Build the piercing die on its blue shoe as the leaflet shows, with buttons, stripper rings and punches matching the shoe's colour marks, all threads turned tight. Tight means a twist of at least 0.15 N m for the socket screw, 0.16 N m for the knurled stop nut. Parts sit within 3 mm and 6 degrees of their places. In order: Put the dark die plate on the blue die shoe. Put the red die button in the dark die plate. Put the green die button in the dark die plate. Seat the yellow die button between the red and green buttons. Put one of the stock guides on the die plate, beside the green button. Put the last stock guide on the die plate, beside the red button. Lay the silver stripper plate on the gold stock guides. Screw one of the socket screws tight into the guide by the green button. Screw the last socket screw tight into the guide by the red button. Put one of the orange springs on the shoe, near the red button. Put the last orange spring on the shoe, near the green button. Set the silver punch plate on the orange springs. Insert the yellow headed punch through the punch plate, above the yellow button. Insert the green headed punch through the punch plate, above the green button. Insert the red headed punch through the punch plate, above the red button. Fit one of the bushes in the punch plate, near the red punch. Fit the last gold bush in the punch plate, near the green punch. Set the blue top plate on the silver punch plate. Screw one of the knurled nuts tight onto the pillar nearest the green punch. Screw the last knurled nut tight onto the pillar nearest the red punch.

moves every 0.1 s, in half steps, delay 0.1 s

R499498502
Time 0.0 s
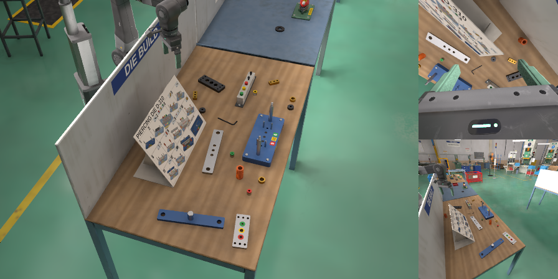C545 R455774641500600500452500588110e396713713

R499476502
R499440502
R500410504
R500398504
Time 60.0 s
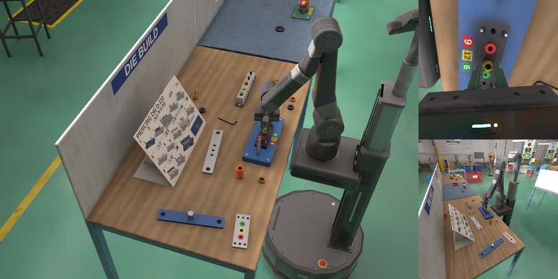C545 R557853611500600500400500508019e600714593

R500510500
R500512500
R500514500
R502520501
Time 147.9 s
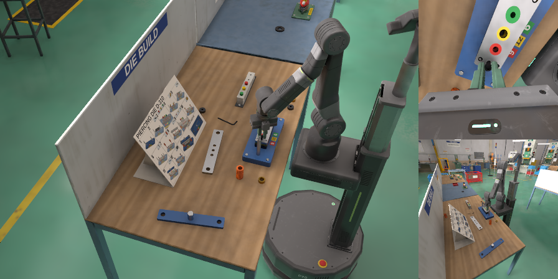C545 R552849596500600500598500517012e602714589

R502508501
hold
hold
R497500501502544501500
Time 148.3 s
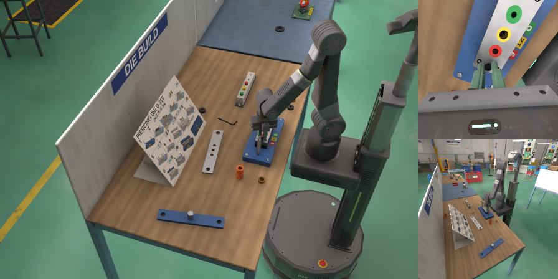C545 R552851596500600500598500517012e601714589

R497500501502590501500
R499500502499606502500
R499500502499608502500
R500500500499610502500
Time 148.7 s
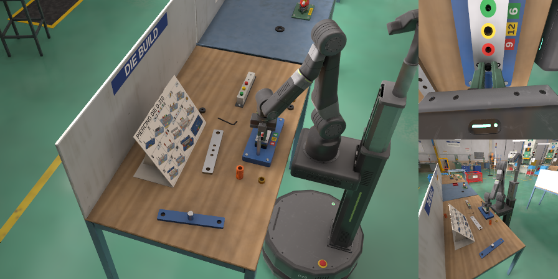C545 R552851596500600500594500466012e601714589

R500500500500608500500
R500500500500608500500
R500500500499608502500
R500500500499608502500
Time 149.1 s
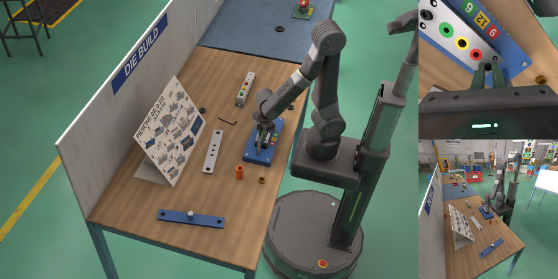C545 R552851596500600501539501408012e601714589

R500500500499608502500
R501500498500608500500
R501500498497608501500
R501500498497608501500
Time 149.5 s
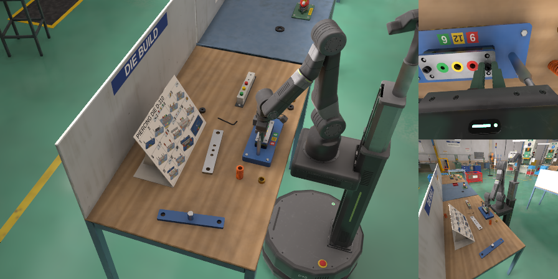C545 R552851597500600501450501413012e601714589

R501500498499608502500
R499500497499608502500
R499500497497608501500
R499500497497608501500
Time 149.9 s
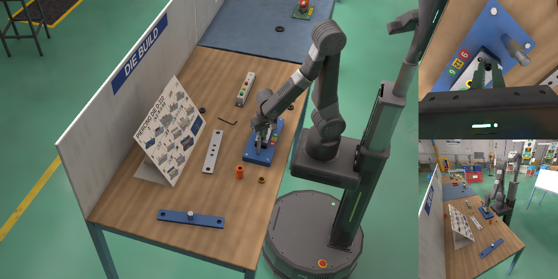C545 R552851597499600501405500467012e601714589

R499500497499608502500
R499500497499608502500
R499500497499608502500
R498500496499608502500
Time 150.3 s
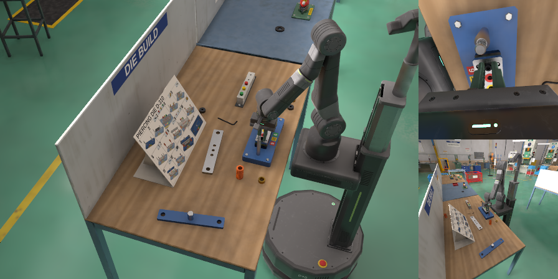C545 R552851597500600501412499547012e601714589

R497500498499600502510
R497500498499562502500
R497500498499522502500
hold
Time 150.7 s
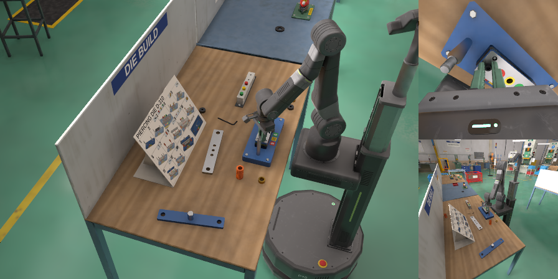C545 R552851596500600501460499592012e601714589

R500500500499496502500
R501498503500484500500
R501498503500464500500
R501500503500434500500
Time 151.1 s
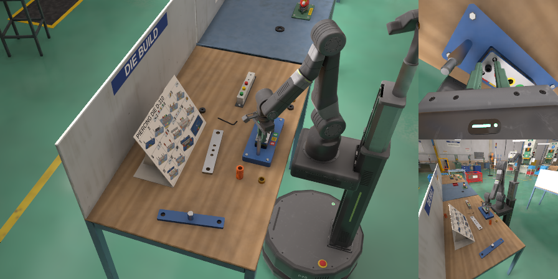C545 R552851596500600500453499588022e601714589

R502500501500406500500
R500500500500394500500
R500500500500392500500
R502500501500392500500
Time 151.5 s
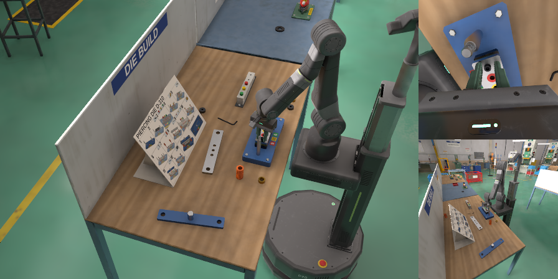C545 R552851597499600500412499547022e601714589

R502500501500392500500
R500500500502394501500
R500500500503394499500
R502498501501392498500
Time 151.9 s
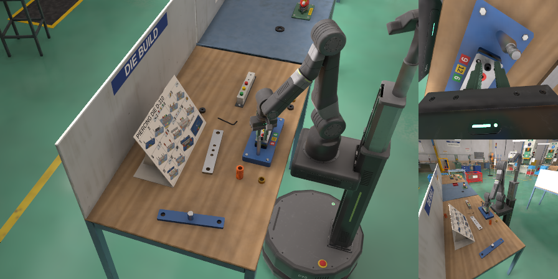C545 R552851597499600500409499459022e601714589

R500498500500392500500
R500500500500392500500
R502500501501392498500
R502500501501392498500
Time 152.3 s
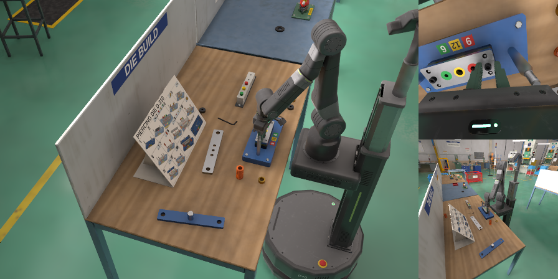C545 R552851597499600500458500409022e601714589

R500500500500392500500
R500500500500392500500
R500500500500392500500
R500500500500392500500
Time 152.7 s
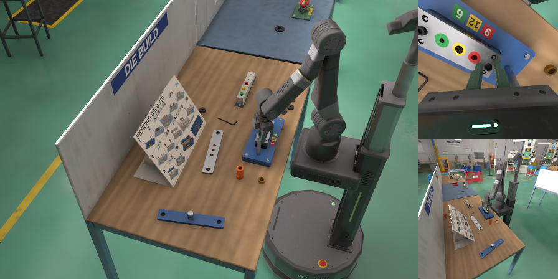C545 R552851597500600500547500412022e601714589

R499498502502392501500
R502498501502392501500
R502500501500392500500
R500500500501392498500
